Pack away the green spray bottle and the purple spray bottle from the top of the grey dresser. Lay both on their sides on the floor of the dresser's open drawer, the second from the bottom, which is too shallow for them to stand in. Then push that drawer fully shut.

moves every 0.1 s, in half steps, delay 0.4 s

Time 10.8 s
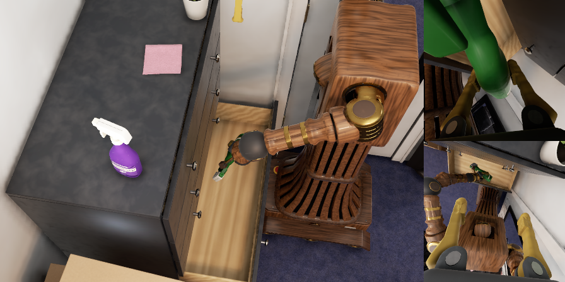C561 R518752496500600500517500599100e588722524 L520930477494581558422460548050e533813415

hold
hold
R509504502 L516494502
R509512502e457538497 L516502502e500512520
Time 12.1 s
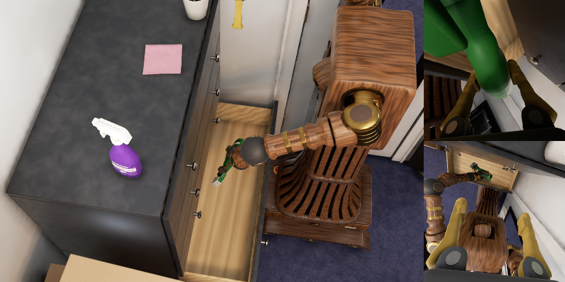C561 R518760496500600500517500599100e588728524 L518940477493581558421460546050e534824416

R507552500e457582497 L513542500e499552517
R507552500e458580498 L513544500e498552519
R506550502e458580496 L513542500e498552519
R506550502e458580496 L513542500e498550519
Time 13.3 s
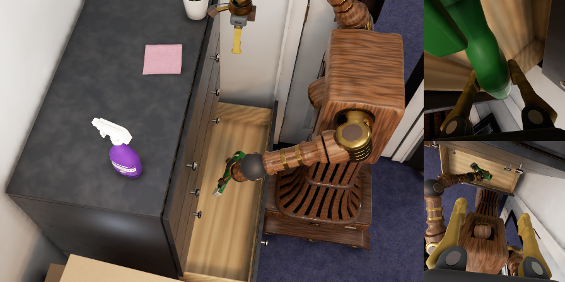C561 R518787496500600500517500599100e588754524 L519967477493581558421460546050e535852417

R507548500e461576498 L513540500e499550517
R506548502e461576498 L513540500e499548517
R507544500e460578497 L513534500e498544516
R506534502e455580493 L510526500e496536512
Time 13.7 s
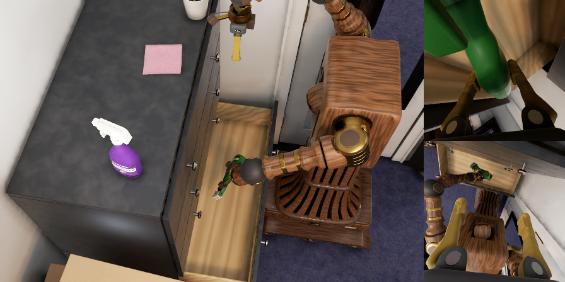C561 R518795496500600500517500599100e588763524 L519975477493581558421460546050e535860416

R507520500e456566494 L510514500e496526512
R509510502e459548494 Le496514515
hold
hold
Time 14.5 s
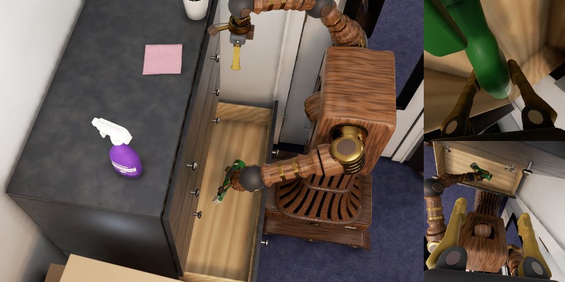C561 R518806496500600500517500599100e587776524 L518986477493581558421460546050e534871416

L508506499499498502500
L503520500
L496538499499498504500
L490552500
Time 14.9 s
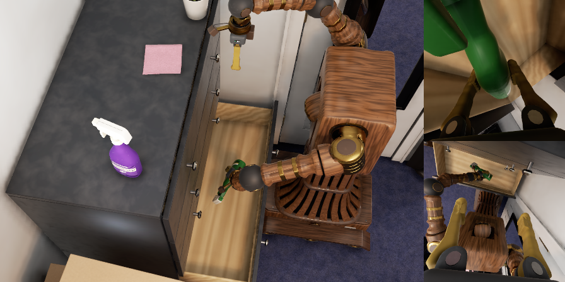C561 R518806496500600500517500599100e587776524 L518986477493581558421460546050e534871416

L490556500498498503500
L493552500498498503500
L497542500
L503532500
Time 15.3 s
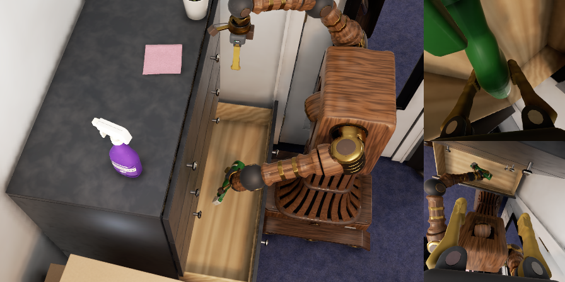C561 R518806496500600500517500599100e587776524 L517990477492582557421460546050e535874418

L504520501
L507510500
L508502499
hold
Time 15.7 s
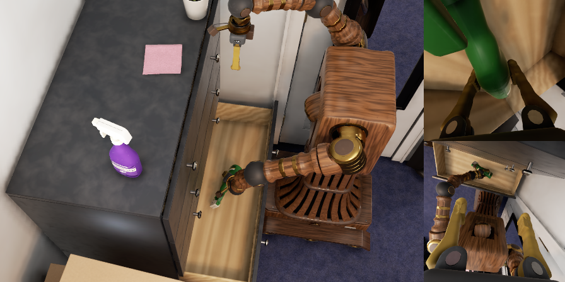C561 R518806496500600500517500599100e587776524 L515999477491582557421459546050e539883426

hold
hold
hold
hold
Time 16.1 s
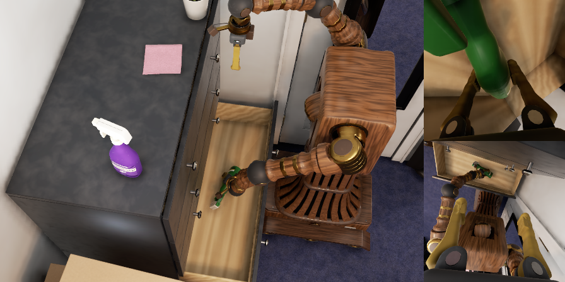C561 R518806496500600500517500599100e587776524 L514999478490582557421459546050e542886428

L505494496
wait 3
L508492496500500500520
L508490496501502498530
L509486492
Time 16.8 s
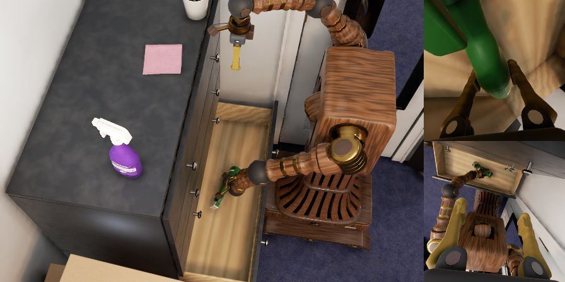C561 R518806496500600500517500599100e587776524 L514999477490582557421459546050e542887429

L510482487500500500523
L509474482
L510468477500500500510
L512460471
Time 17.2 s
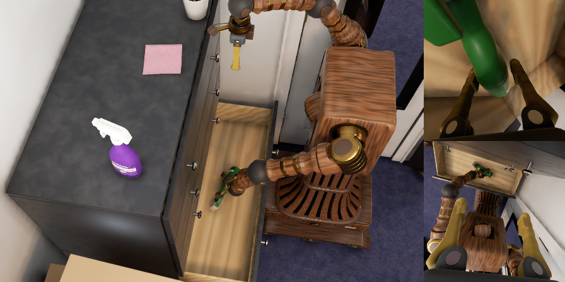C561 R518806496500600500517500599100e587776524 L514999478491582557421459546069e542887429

L512452469
L514446473
L515440481
L518420486e477438465
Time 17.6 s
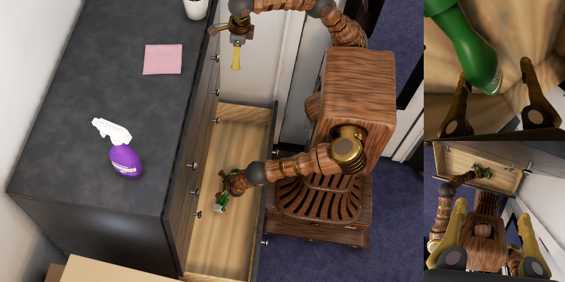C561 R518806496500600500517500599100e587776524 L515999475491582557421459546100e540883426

L523398487e476418456
L527376488503500500500e474398462
L530370488e476384479
L530370488e479380494
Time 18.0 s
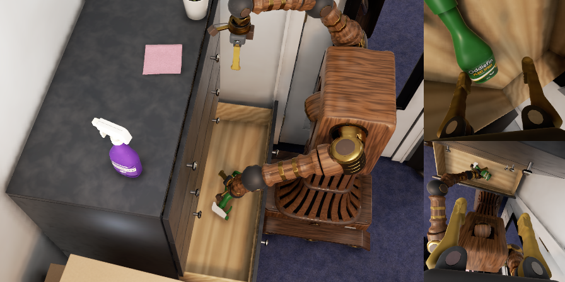C561 R518806496500600500517500599100e587776524 L515992471492582557421460546100e536875417

L529378489e489390491
L526402492e495420486
L522428497500502500500e503448482
L519458502
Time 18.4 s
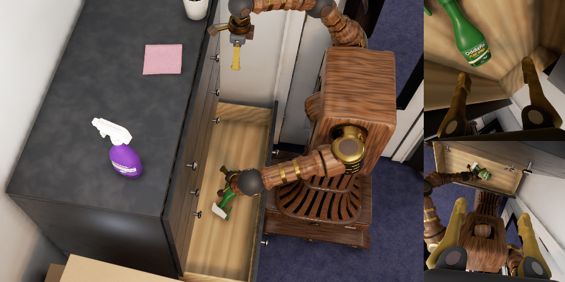C561 R518806496500600500517500599100e587776524 L517974468492581558421459546100e532859408

hold
hold
hold
hold
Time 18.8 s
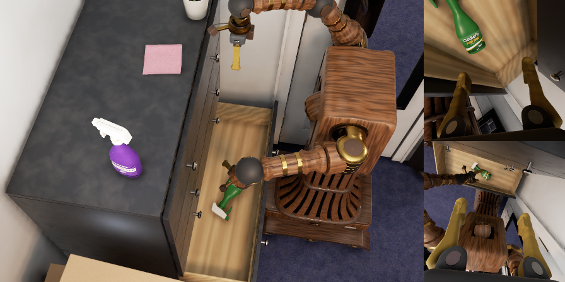C561 R518806496500600500517500599100e587776524 L519957466491581557421459546100e530840408

L509488492502502504500
L507476478501504508500
L503456457502508517500
L499440439503510522500
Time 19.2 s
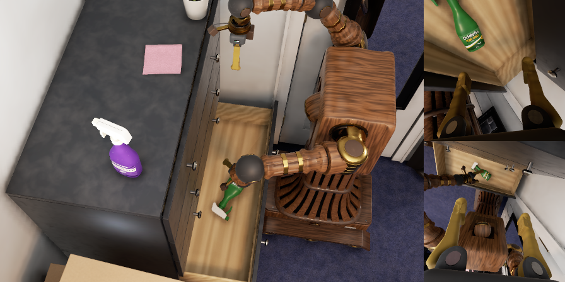C561 R518806496500600500517500599100e586777524 L520954466491581557421459546100e530837408

L497426419504514528500
L495416408503516532500
L493410401503518535500
L492408398505518536500
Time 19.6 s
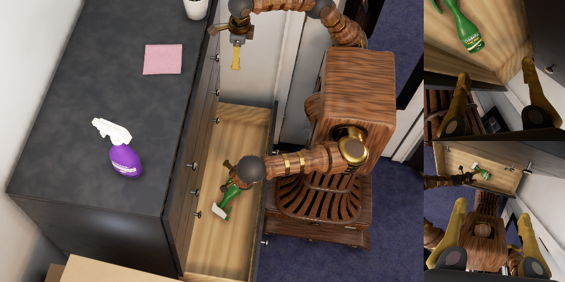C561 R518806496500600500517500599100e586777524 L519950461488580558425454548100e531834406

L492406398505518536500
L492406398505516536500
L492406398502516537500
L494408397502518537500
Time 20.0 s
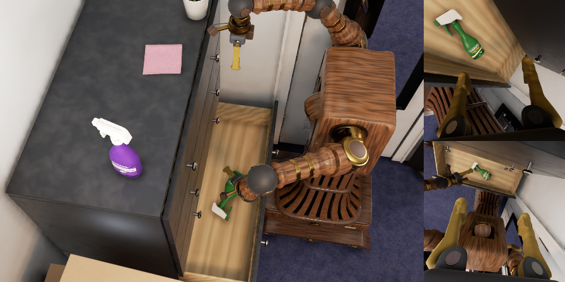C561 R518806496500600500517500599100e586777524 L517936444478576561440440553100e538822391

L491406397502518534500e545438491
L491402400500516533500e538438506
L492394405497514530500e537432518
L494388412494512528500e539432525
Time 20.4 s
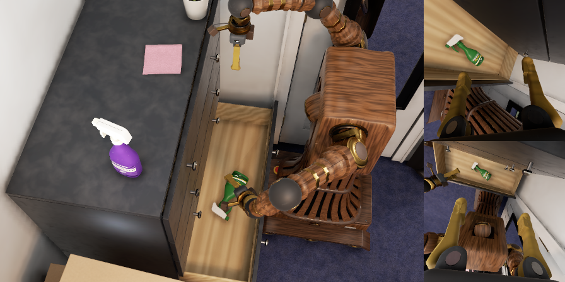C561 R518806496500600500517500599100e586777524 L516922429470570565458429556100e553811375

L493382417489510524500e539430535
L494380422487508523500e538430542
L494378425487506520500e526434558
L495376428487506520500e506440578
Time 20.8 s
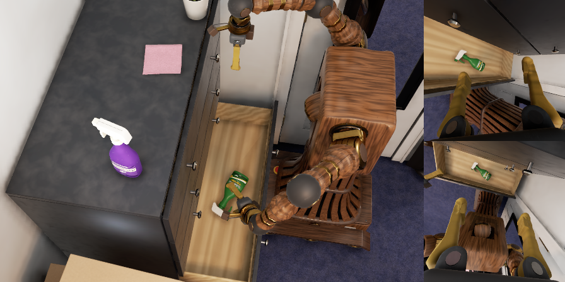C561 R518806496501600500517500599100e587776524 L514905413463562569478422559100e564799372

L492374431484506521500e487446596
L488372437483504522500e472456605
L481370445482504524500e466468610
L475368453480502525500e470476601
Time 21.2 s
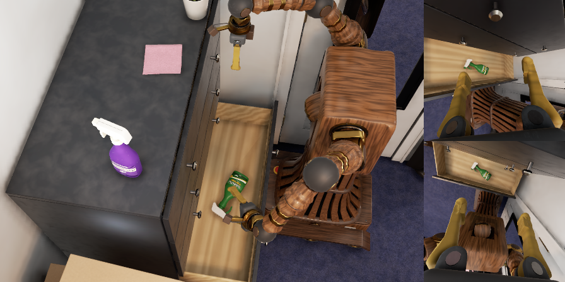C561 R518806496500600500517500599100e587776524 L513883398457561567493424565100e574786377

L470366464478500526500e474484596
L466364472476498527500e485484585
L464362475476498527500e482492579
L464362475478498529500e488494564
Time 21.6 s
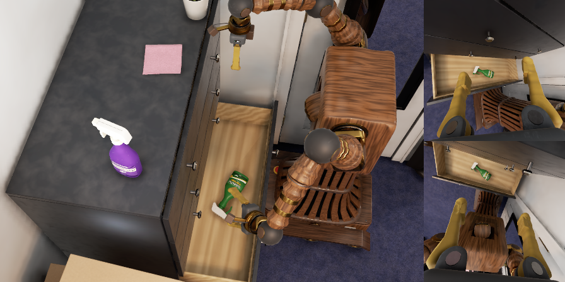C561 R518806496500600500517500599100e587776524 L511862387451561562504431572100e575776393

L464362475478498529500e483500555
L463362476477498530500e482504547
L459364478475496529500e484504538
L454368485475496529500e486506527
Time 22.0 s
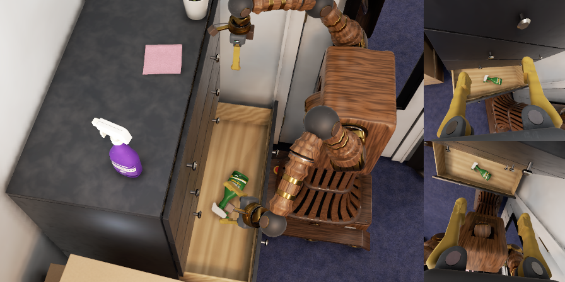C561 R518806496500600500517500599100e587776524 L505839382441561553513443581100e575771408

L441376495477496530500e483508522
L429386504477496530500e474512518
L414396517476498532500e463516519
L404404527476498532500e453522519
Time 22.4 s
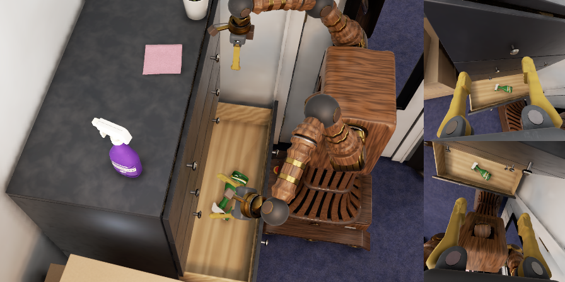C561 R518806496500600500517500599100e587776524 L498817378430557544520457588100e576769416

L397410532476498532500
L398414535476496532500
L406420531477496530500
L418430528481496528500
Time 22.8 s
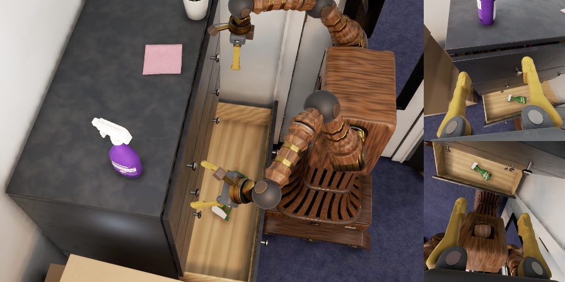C561 R518806496500600500517500599100e587776524 L485798378421550535525474593100e576769420

L439446521486498522500
L458462516491498515500
L478480509
L492490504
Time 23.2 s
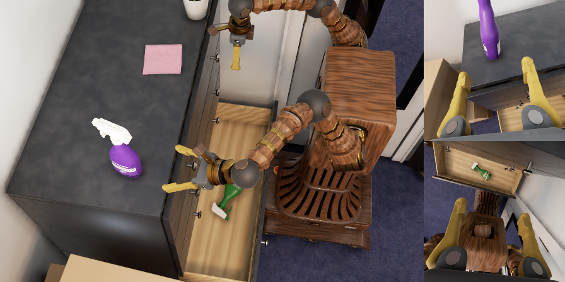C561 R518806496500600500517500599100e587776524 L468784383413540527526492596100e572772422

hold
hold
hold
hold
